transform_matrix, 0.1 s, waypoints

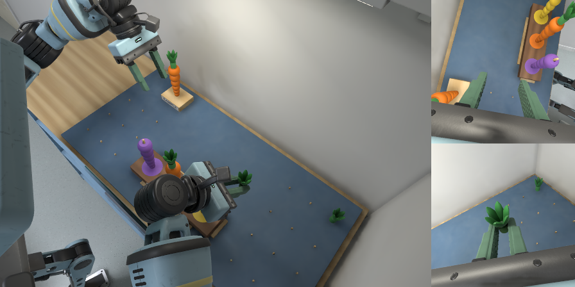R 635 -138 198, 82 2 -57, 2 -100 -1, 16. L 572 201 244, 16 -44 -88, -93 -36 1, 52. Base. Camera 449 -342 774, 27 47 -84, 88 -47 3
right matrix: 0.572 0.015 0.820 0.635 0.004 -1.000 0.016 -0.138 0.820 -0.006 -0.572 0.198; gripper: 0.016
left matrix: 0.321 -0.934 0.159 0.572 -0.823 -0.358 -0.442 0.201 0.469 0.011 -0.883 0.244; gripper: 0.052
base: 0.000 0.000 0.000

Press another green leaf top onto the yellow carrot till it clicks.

right matrix: 0.575 0.021 0.818 0.576 0.008 -1.000 0.020 -0.116 0.818 -0.005 -0.576 0.211; gripper: 0.000
left matrix: 0.314 -0.936 0.160 0.573 -0.824 -0.352 -0.444 0.201 0.472 0.008 -0.881 0.244
base: 0.000 0.001 0.000
